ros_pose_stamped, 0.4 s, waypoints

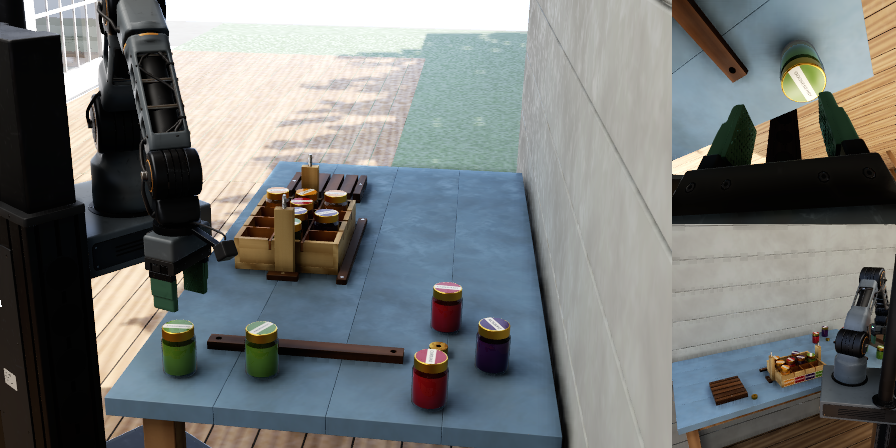R -133 -426 921, 0 0 -100, -96 -29 -1, 63. Base. Camera -872 -1470 1492, 67 65 -34, 70 -71 1
pose: {position: {x: -0.1328, y: -0.4260, z: 0.9207}, orientation: {x: -0.803, y: 0.596, z: -0.001, w: 0.003}}
gripper: {position: 0.0632}
base: {forward: 0.0000, left: 0.0000, turn_left: 0.000}

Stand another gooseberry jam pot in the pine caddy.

pose: {position: {x: -0.1521, y: -0.4392, z: 0.9091}, orientation: {x: -0.799, y: 0.601, z: -0.001, w: 0.002}}
base: {forward: 0.0001, left: 0.0000, turn_left: 0.000}
